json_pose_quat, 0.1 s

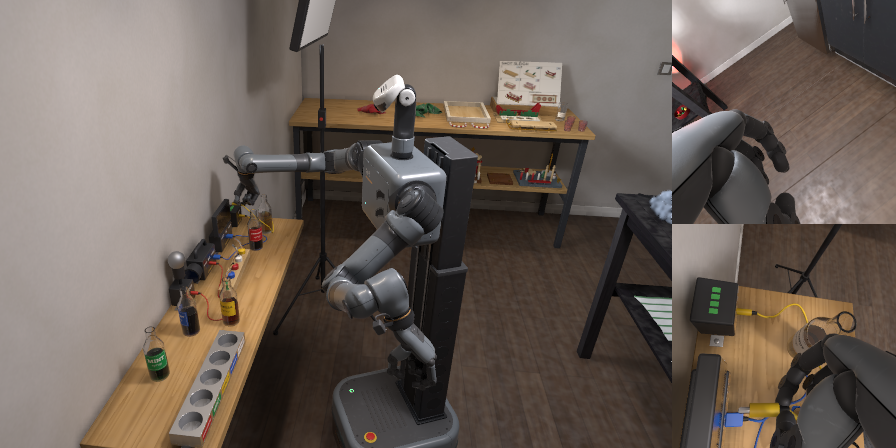R 502 -533 164, 48 25 -84, -68 -50 -54, 0, tips 17 35 108, 24 52 109, 6 45 66, -13 42 59. L 259 581 250, 26 3 -96, 85 -49 21, 10, tips 17 -28 108, 26 -65 109, 6 -44 75, -13 -41 67. Base. Camera 631 1294 1084, -24 -84 -49, -96 28 1
{"right": {"position": [0.502, -0.533, 0.164], "rotation": [0.231, -0.851, 0.442, -0.165], "gripper": 0.000, "thumb": [0.017, 0.035, 0.108], "index": [0.024, 0.052, 0.109], "middle": [0.006, 0.045, 0.066], "ring": [-0.013, 0.042, 0.059]}, "left": {"position": [0.259, 0.581, 0.250], "rotation": [0.053, 0.853, 0.504, 0.123], "gripper": 0.010, "thumb": [0.017, -0.028, 0.108], "index": [0.026, -0.065, 0.109], "middle": [0.006, -0.044, 0.075], "ring": [-0.013, -0.041, 0.067]}, "base": [0.000, 0.000, 0.000]}

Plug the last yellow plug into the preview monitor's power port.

{"right": {"position": [0.507, -0.538, 0.133], "rotation": [0.230, -0.849, 0.446, -0.167], "thumb": [0.019, 0.042, 0.105], "index": [0.024, 0.045, 0.105], "middle": [0.006, 0.045, 0.064], "ring": [-0.013, 0.043, 0.057]}, "left": {"position": [0.258, 0.581, 0.250], "middle": [0.006, -0.044, 0.074]}}
